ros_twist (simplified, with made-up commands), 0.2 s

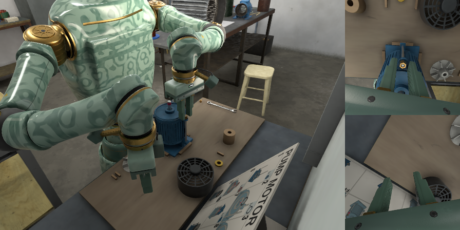R 539 -302 153, -1 0 -100, -76 65 1, 39. L 468 -62 167, -1 0 -100, -17 -98 0, 20. Base. Camera 802 -494 553, -54 60 -58, 77 64 -5

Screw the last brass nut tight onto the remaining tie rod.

right_twist: {linear: {x: 0.000, y: 0.000, z: 0.000}, angular: {x: 0.00, y: 0.00, z: 0.00}}
right_gripper: {position: 0.039}
left_twist: {linear: {x: -0.007, y: 0.014, z: 0.067}, angular: {x: 0.00, y: 0.01, z: 0.13}}
left_gripper: {position: 0.023}
cmd_vel: {linear: {x: 0.000, y: 0.000}, angular: {z: 0.00}}
